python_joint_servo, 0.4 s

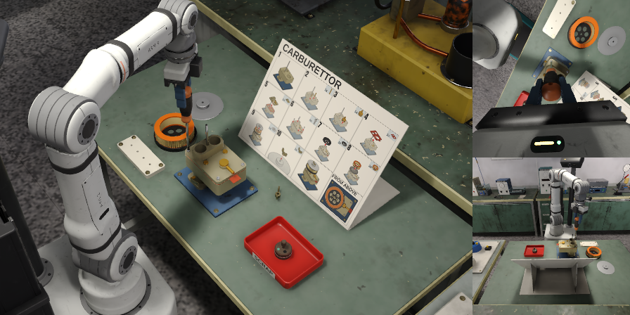R joints -27 -8 106 0 82 -104, 376 161 281, -1 -1 -100, 75 66 -1, 31. Torso joints 352. Base. Camera -184 -829 1292, 40 55 -73, 81 -58 0
arm.servo_j([-0.475, -0.132, 1.856, -0.005, 1.426, -1.814])
arm.gripper.move(0.031)
torso.move(0.352)
base.move(0.000, 0.000, 0.000)

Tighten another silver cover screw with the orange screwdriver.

arm.servo_j([-0.472, -0.128, 1.864, 0.001, 1.415, -1.089])
arm.gripper.move(0.000)
